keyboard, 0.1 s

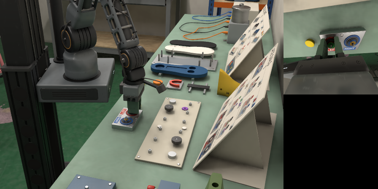R -30 579 1013, 0 100 0, -22 0 -98, 22. Base. Camera 1469, 0 46 89, 100 1 0

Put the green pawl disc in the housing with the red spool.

> z15
